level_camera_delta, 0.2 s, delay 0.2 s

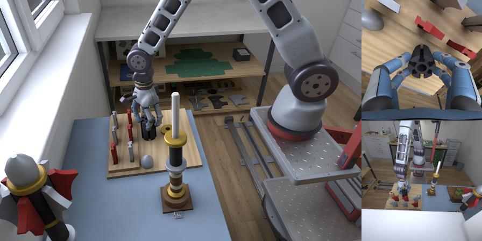R -117 600 734, 0 100 -1, -64 1 76, 42, tips 18 -29 147, 18 30 147, -18 30 147, -18 -30 147. Base. Camera 686, 0 63 78, 100 -1 0

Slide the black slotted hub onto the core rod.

R500496500500500500496t500502500i500498500m500498500r500502500 B500500500
